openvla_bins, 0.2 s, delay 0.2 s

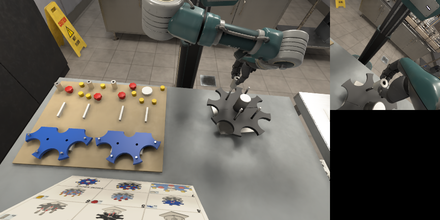R 273 -118 614, -4 58 81, -2 -82 58, 15, tips 16 31 124, 23 62 125, 6 60 125, -10 43 56, -22 42 51. Base. Camera 611, 4 -59 -81

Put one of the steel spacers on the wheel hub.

128 130 130 128 128 128 0 128 128 128 128 128 128 128 128 128 128 128 128 128 128 128 128 128 128
